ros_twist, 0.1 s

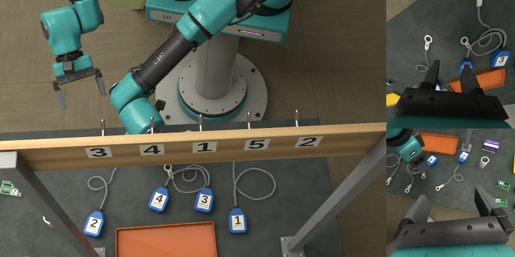R 614 -276 227, 65 40 -64, 58 -81 8, 94. L 691 -89 134, 0 0 -100, 33 94 0, 45. Camera 1169 108 1379, -42 -7 -91, -20 98 2

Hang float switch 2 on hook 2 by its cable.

right_twist: {linear: {x: -0.059, y: 0.004, z: -0.006}, angular: {x: 0.42, y: -0.41, z: 0.42}}
right_gripper: {position: 0.094}
left_twist: {linear: {x: 0.025, y: -0.212, z: -0.108}, angular: {x: -0.03, y: -0.04, z: -0.12}}
left_gripper: {position: 0.045}
